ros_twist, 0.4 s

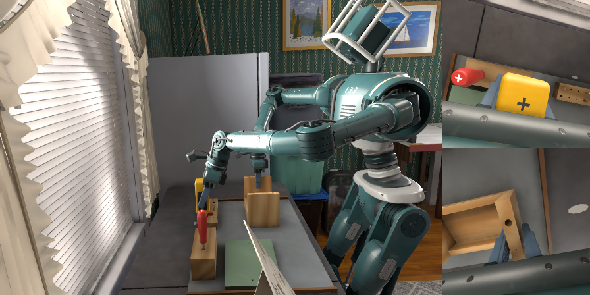R 402 -209 858, 0 1 -100, 0 -100 -1, 22. L 625 157 946, 39 0 -92, -1 -100 0, 42. Base. Camera 555 1122 1351, 0 -97 -23, -100 1 -4

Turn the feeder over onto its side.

right_twist: {linear: {x: 0.001, y: -0.001, z: 0.032}, angular: {x: 0.00, y: 0.00, z: 0.00}}
right_gripper: {position: 0.032}
left_twist: {linear: {x: -0.001, y: 0.000, z: -0.081}, angular: {x: 0.00, y: 0.00, z: 0.01}}
left_gripper: {position: 0.032}
cmd_vel: {linear: {x: 0.000, y: 0.000}, angular: {z: 0.000}}
